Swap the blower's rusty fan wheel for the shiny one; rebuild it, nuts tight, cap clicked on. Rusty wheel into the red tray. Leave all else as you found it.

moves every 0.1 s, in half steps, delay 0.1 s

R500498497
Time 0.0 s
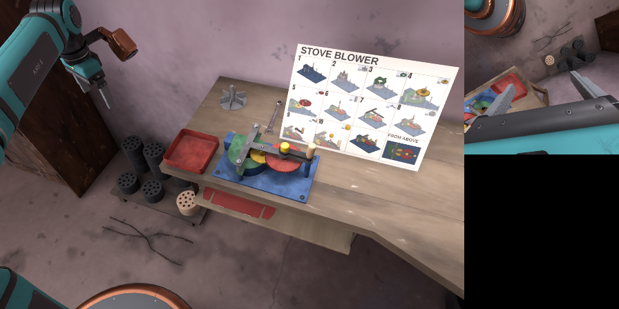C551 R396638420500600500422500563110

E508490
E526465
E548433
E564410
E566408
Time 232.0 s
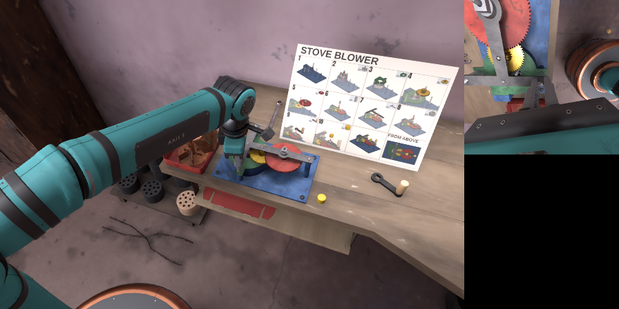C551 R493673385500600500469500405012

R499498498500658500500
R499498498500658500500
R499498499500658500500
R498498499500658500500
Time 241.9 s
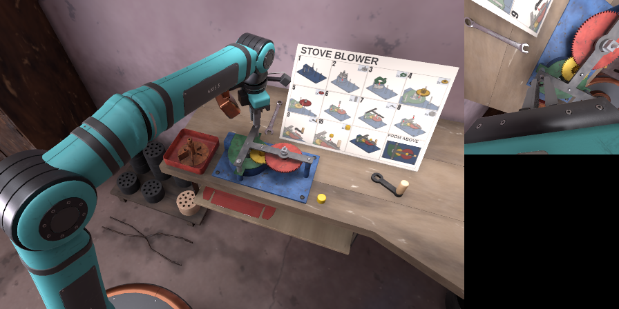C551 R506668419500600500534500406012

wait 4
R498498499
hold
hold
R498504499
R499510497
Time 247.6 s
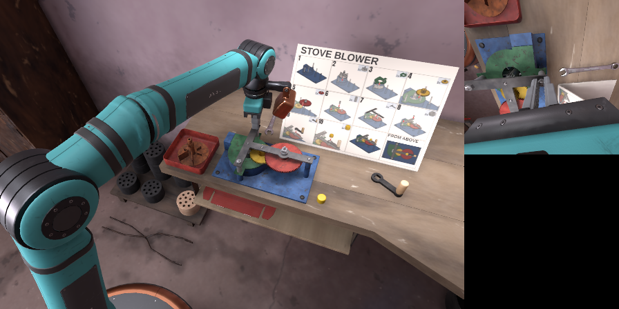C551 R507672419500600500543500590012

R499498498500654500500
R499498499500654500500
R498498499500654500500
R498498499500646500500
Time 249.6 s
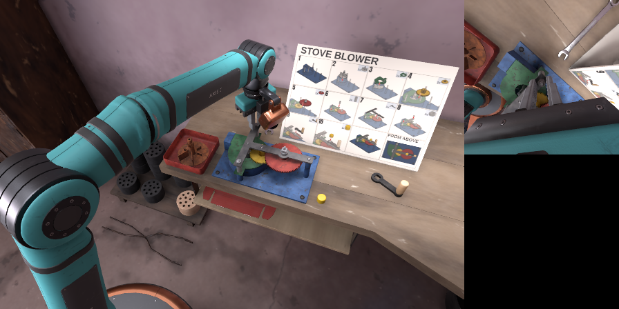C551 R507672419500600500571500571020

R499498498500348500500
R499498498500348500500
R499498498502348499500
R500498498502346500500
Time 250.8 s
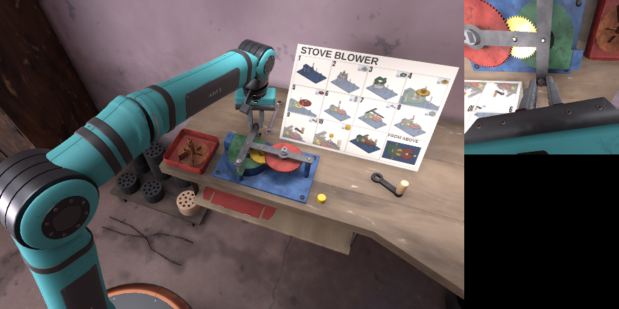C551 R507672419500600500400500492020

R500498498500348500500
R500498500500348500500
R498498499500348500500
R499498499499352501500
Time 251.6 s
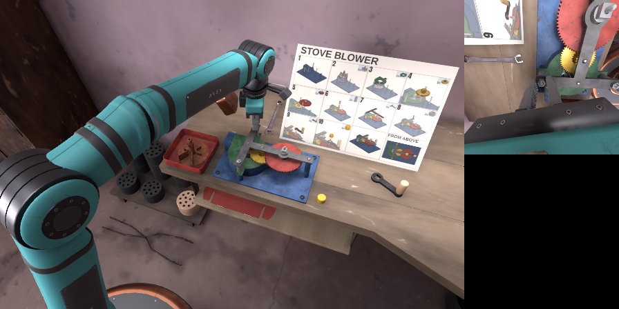C551 R507673419500600500502500400020

hold
hold
hold
R500498500500500500480
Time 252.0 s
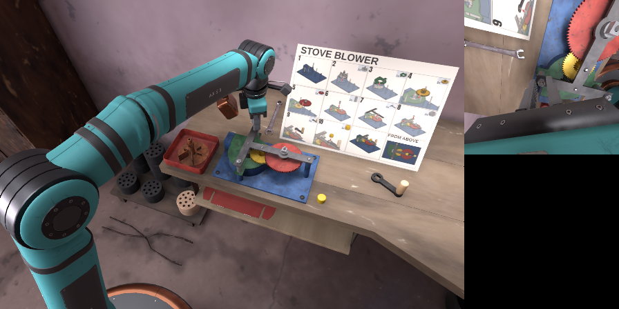C551 R507672419500600500510500401020

hold
hold
hold
hold
R500498498500528500500
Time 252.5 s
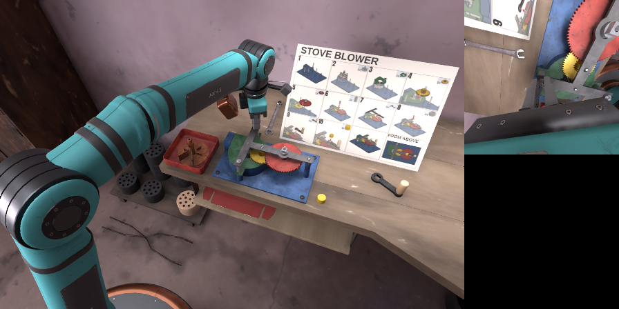C551 R507672419500600500510500401012

R500498498500572500500
R500498498500614500500
R500498498500640500500
R500498498500650500500
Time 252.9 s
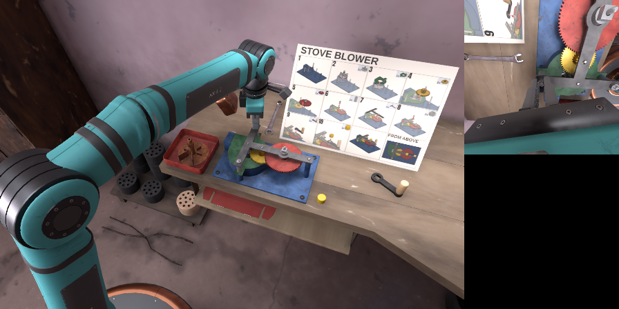C551 R507672419500600500474500403012

R499498498500652500500
R499498498500652500500
R499498499500652500500
R499498497501652498500
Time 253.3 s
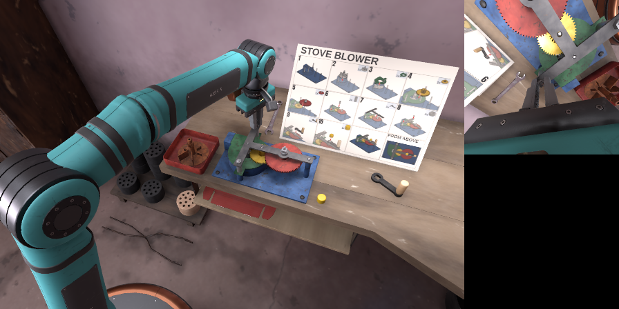C551 R507672419500600500412499452012

R499498497501654498500
R498498498500654500500
R498498498500654500500
R498498498500652500500
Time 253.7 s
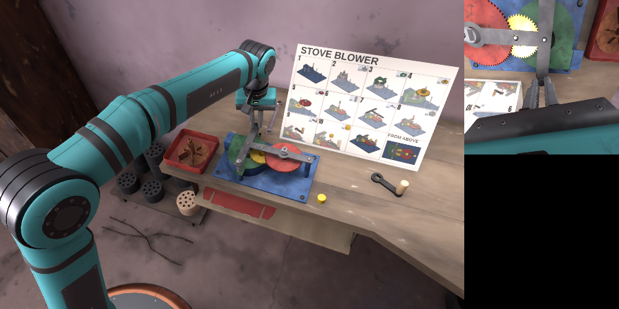C551 R507672419500600500405499531012

R498498496499652498500
R498498497499652498500
R497498497499654499500
R497498498499654502500
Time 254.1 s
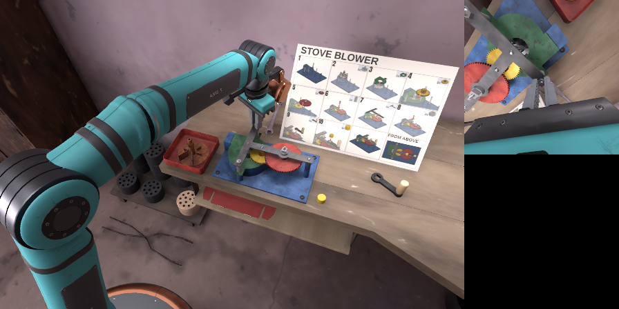C551 R507673419500600501447500585012

R496498499499654502500
R498498498500652502500
R498498498500652500500
R498498499500652500500
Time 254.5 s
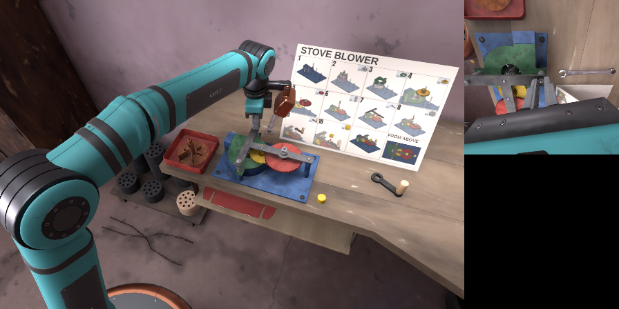C551 R507673419500600500526499597012

R497498499500654500500
R497498500500654500500
R497498500500654500500
R498498499500648500500
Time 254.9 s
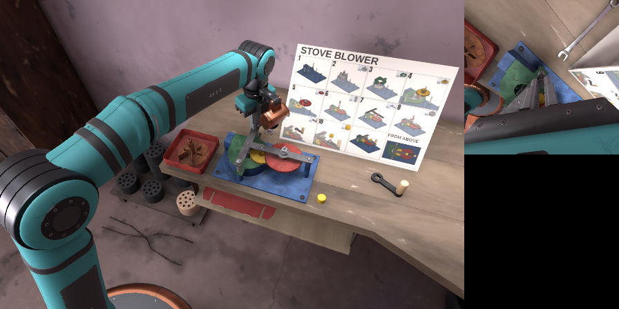C551 R507673419501600500592499538012

R498498499500640500500
R498498500502614500500
R498498500502574502500
R498498501501538502510
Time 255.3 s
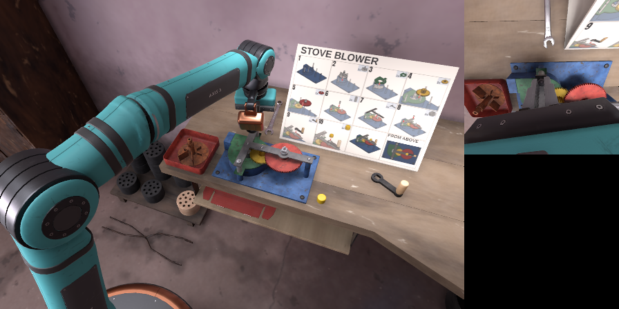C551 R507673419501600500595499469012

R498498501501514502508
hold
R499498498
R499496498502480499500
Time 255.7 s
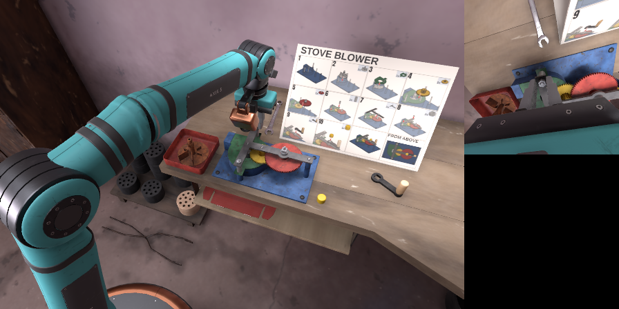C551 R506673419500600500591500459020

R499498498500438500500
R499498498500394500500
R499498498500366500500
R500498498500352500500
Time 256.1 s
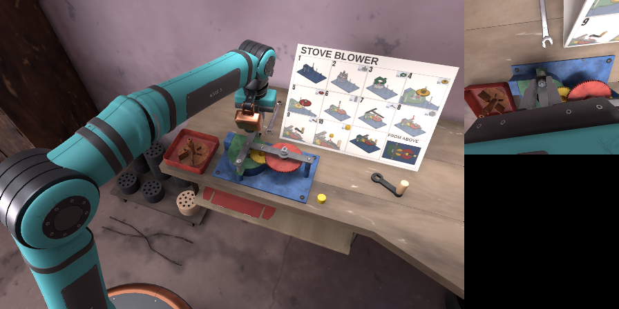C551 R507673419500600500600500491020

R498496498500350500500
R498496498500348498500
R498498499501348498500
R498498499501346498500
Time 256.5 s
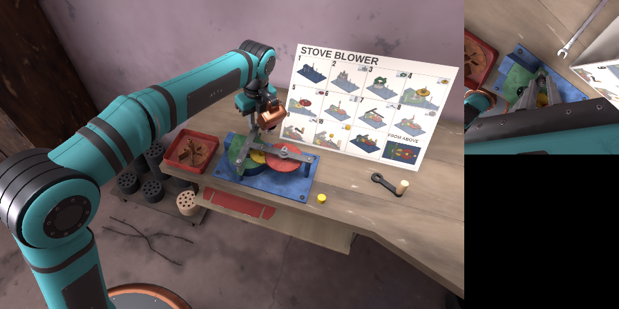C551 R507673419500600500583500556020

R499498499500346500500
R499498498500346500500
R499496498500348500500
R500496498500348500500
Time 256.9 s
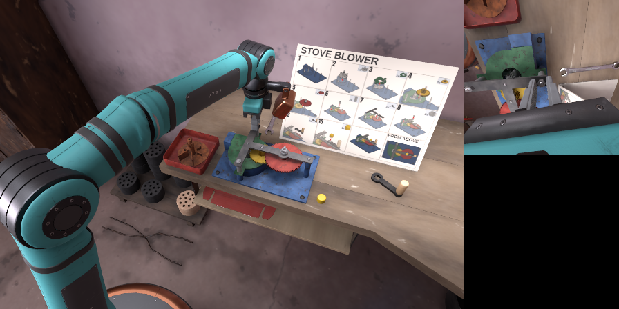C551 R507673419500600500505500600020

R500496498500348500500
R499498498500346500500
R499498497502346501500
R498498499502346501500
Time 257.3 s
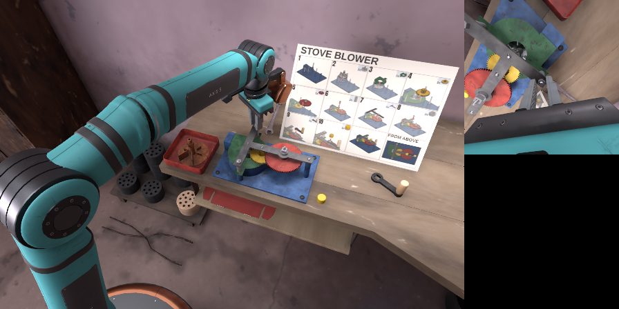C551 R507673419500600500431501573020

R499498498501348502500
R499498498500348500500
R499498498500348500500
R500498498500346500500
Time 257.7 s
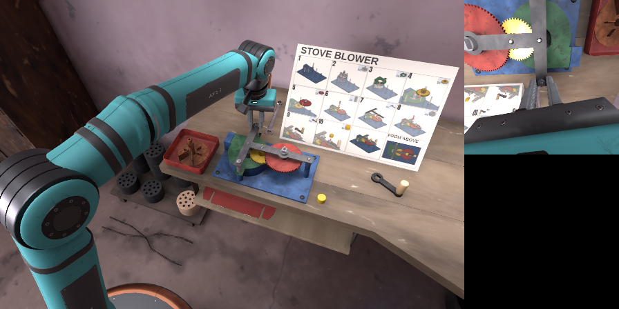C551 R507673419500600500400500500020

R500498498500346500500
R500498500500346500500
R498498499500348500500
R498496499500350500500
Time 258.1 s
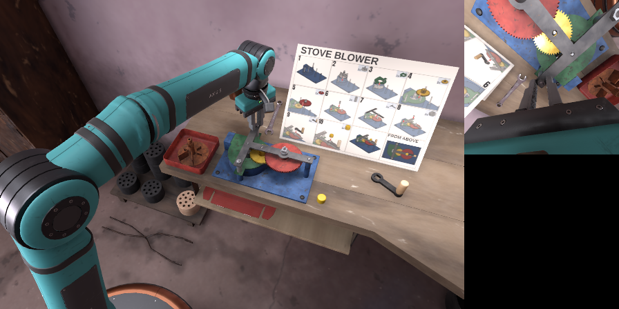C551 R507673419500600500431500427020

R499496498500358500500
R499496498500378500500
R499498498500416500500
hold
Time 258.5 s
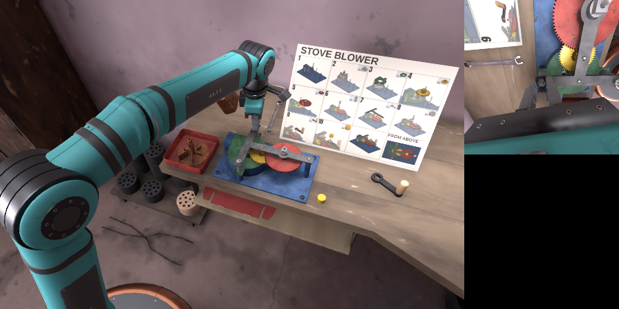C551 R507673419500600501497501400020

hold
hold
hold
hold
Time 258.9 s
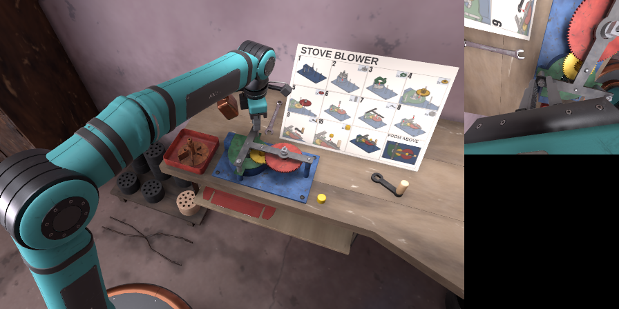C551 R507673419500600500510500401020

R498498500500500500480
hold
hold
hold
R498498498500514500500
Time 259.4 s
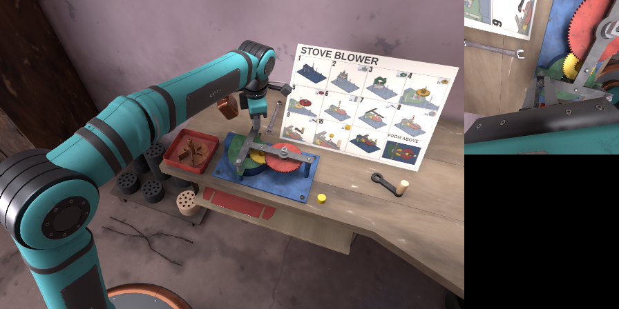C551 R507673419500600500510500401012

R498498498500554500500
R498498498500598500500
R498498498500630500500
R498498498500646500500
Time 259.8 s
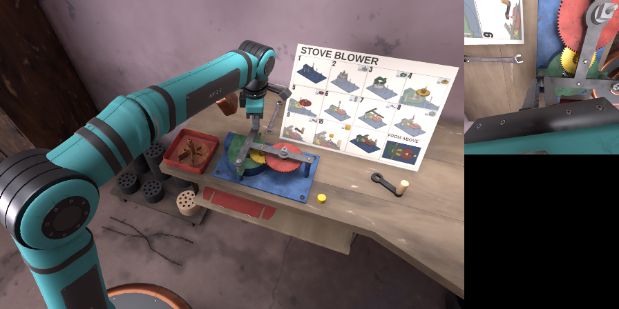C551 R507673419500600500472500404012

R499498498500650500500
R499498498500652500500
R499498498500652500500
R498498499500654500500
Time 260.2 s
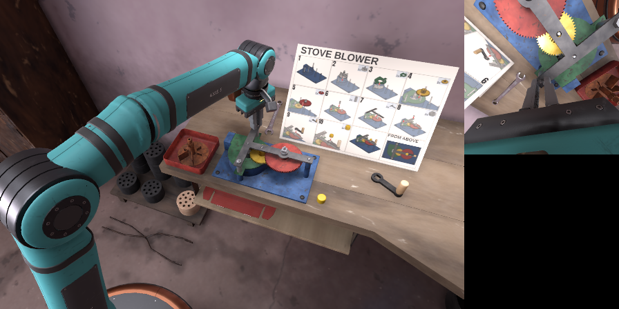C551 R507673419500600500412500453012

R498498499500654500500
R499498498500654500500
R498498498500652500500
R498498498500652498500
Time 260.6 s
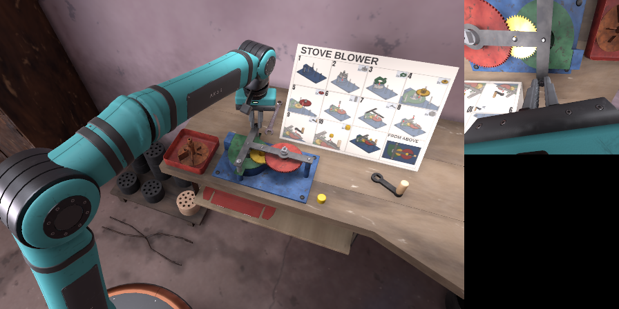C551 R507673419499600500405499532012

R497498499499652498500
R499498498499654498500
R499498499500654500500
R498498499500654500500
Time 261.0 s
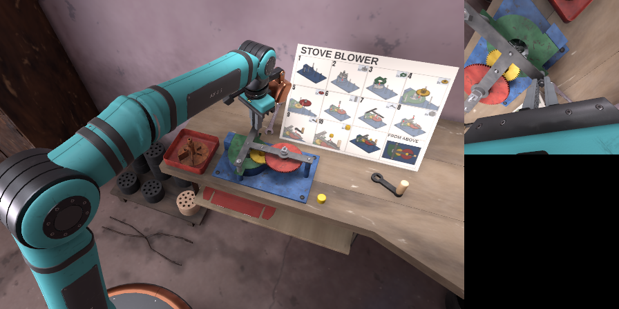C551 R507673419500600500449500586012

R498498499500652500500
R498498498500652500500
R498498498500652500500
R498498498500654500500
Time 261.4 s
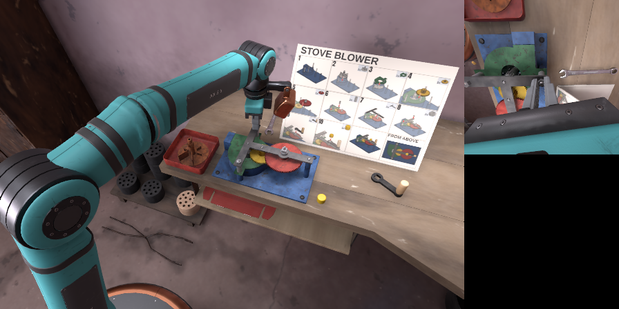C551 R507673419500600500537500593012

R497498499500654500500
R499498498500654500500
R499498499500652500500
R498498499500652500500
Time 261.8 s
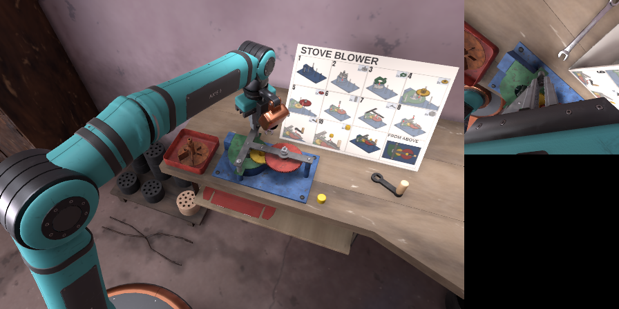C551 R507673419500600500593500537012

R498498499500644500500
R498498500500628500500
R498498498500590500500
R498498498500552500510
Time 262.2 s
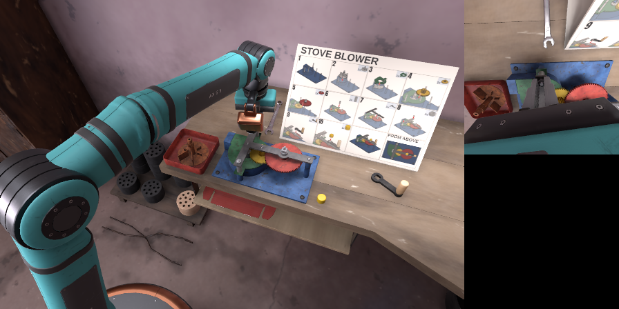C551 R507673419501600500595500468012

R497496499501522502508
R499496498500500500500
R499496498500456500500
R499498498500412500500
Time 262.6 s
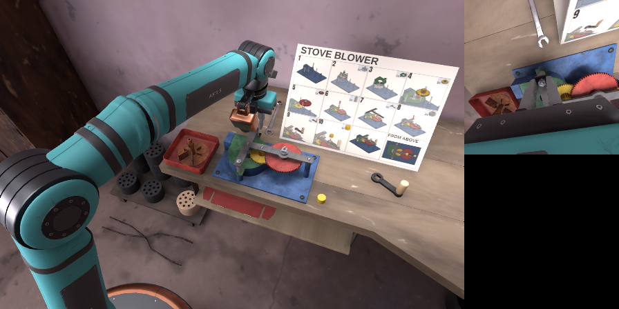C551 R507673419500600500593500463020

R499498498500374500500
R500498498500356500500
R500498500500350500500
R498498500500348500500
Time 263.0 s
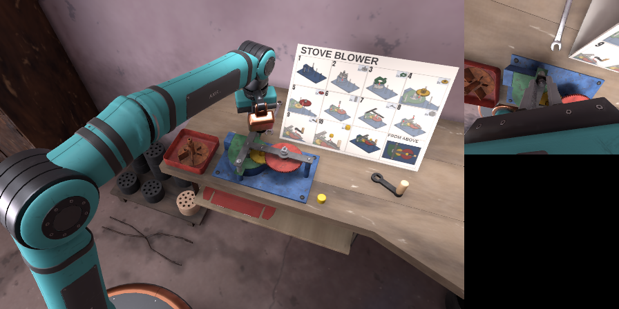C551 R507673419500600500595500531020

R498498499500348500500
R498498499500346500500
R499496499500346500500
R499496498500346500500
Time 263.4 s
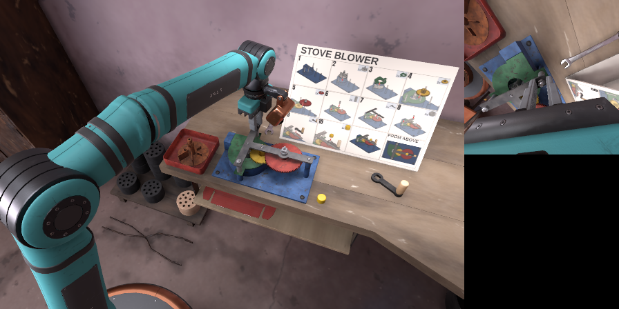C551 R507673419500600500543500590020

R499496498502348499500
R500498498502348500500
R500498498502348500500
R498498498500346500500
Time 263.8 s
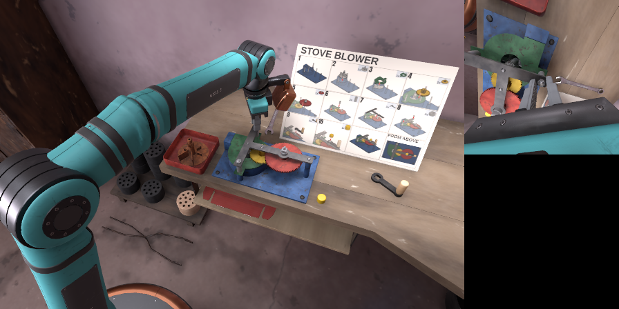C551 R507673419500600500473500596020

R499498497500346500500
R498498499500346500500
R499498499500348500500
R499498498500348500500
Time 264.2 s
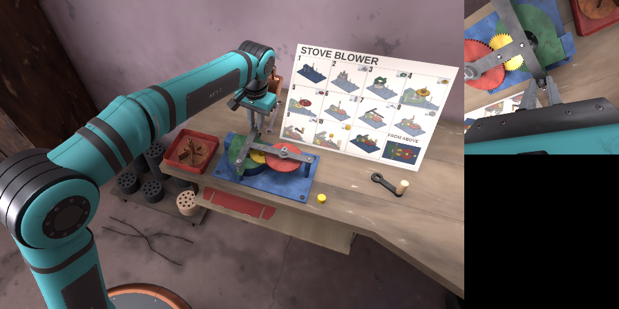C551 R507673419500600500407500538020

R499496498500348500500
R500496498500346500500
R500496498500346502500
R500498498500346502500
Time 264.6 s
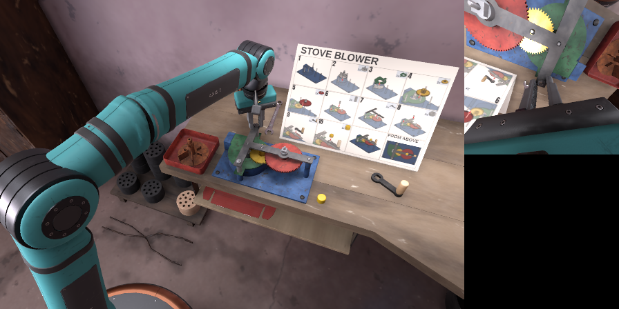C551 R507673419501600500409500459020

R501498498500348500500
R498498499500348500500
R499498499500356500500
R497498499500366500500
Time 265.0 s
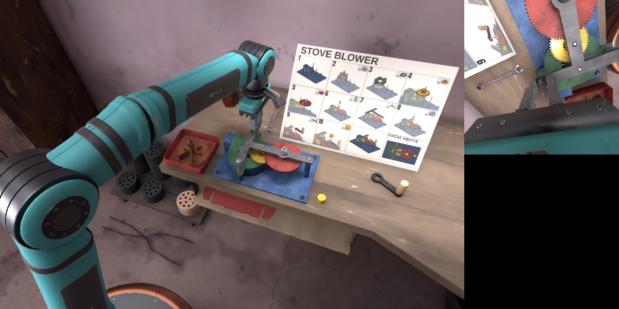C551 R507673419500600500467500406020

R499498498500402500500
R500498498500440500500
hold
hold
